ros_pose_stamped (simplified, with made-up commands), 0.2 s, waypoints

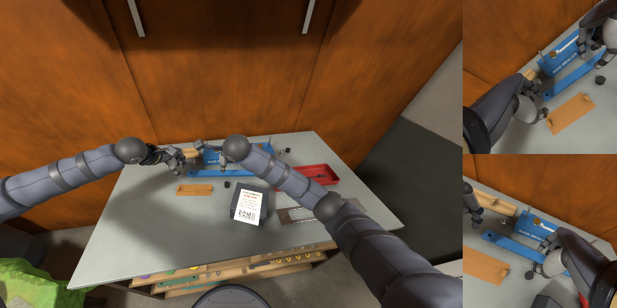R 548 33 94, 2 18 -98, 100 -3 1, 15, tips 15 25 124, 15 67 126, 6 44 75, -10 40 66, -22 39 59. L 531 192 91, -2 -20 -98, -99 15 -1, 15, tips 15 -26 124, 15 -68 125, 6 -43 74, -10 -40 66, -22 -39 60. Base. Head 0 43. Camera 133 0 547, 73 0 -68, 0 -100 0
right_pose: {position: {x: 0.5483, y: 0.0327, z: 0.0942}, orientation: {x: -0.715, y: -0.694, z: -0.068, w: 0.059}}
right_gripper: {position: 0.0150}
right_thumb: {thumb_x: 0.0147, thumb_y: 0.0254, thumb_z: 0.1244}
right_index: {index_x: 0.0153, index_y: 0.0673, index_z: 0.1256}
right_middle: {middle_x: 0.0065, middle_y: 0.0435, middle_z: 0.0747}
right_ring: {ring_x: -0.0100, ring_y: 0.0400, ring_z: 0.0658}
right_little: {little_x: -0.0215, little_y: 0.0392, little_z: 0.0593}
left_pose: {position: {x: 0.5309, y: 0.1919, z: 0.0913}, orientation: {x: 0.650, y: -0.754, z: 0.068, w: 0.073}}
left_gripper: {position: 0.0145}
left_thumb: {thumb_x: 0.0146, thumb_y: -0.0260, thumb_z: 0.1242}
left_index: {index_x: 0.0152, index_y: -0.0677, index_z: 0.1252}
left_middle: {middle_x: 0.0065, middle_y: -0.0435, middle_z: 0.0741}
left_ring: {ring_x: -0.0099, ring_y: -0.0399, ring_z: 0.0662}
left_little: {little_x: -0.0216, little_y: -0.0392, little_z: 0.0601}
base: {forward: 0.0000, left: 0.0000, turn_left: 0.000}
head: {pan: -0.001, tilt: 0.751}

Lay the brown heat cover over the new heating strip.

right_pose: {position: {x: 0.5170, y: 0.0670, z: 0.0724}, orientation: {x: -0.703, y: -0.699, z: -0.088, w: 0.091}}
right_thumb: {thumb_x: 0.0148, thumb_y: 0.0254, thumb_z: 0.1244}
right_index: {index_x: 0.0151, index_y: 0.0673, index_z: 0.1256}
right_ring: {ring_x: -0.0096, ring_y: 0.0399, ring_z: 0.0655}
right_little: {little_x: -0.0213, little_y: 0.0392, little_z: 0.0593}
left_pose: {position: {x: 0.5079, y: 0.2104, z: 0.0722}, orientation: {x: 0.697, y: -0.705, z: 0.092, w: 0.093}}
left_gripper: {position: 0.0149}
left_thumb: {thumb_x: 0.0147, thumb_y: -0.0258, thumb_z: 0.1242}
left_index: {index_x: 0.0150, index_y: -0.0680, index_z: 0.1252}
left_middle: {middle_x: 0.0066, middle_y: -0.0436, middle_z: 0.0738}
left_ring: {ring_x: -0.0099, ring_y: -0.0399, ring_z: 0.0663}
left_little: {little_x: -0.0209, little_y: -0.0390, little_z: 0.0595}
head: {pan: 0.001, tilt: 0.751}
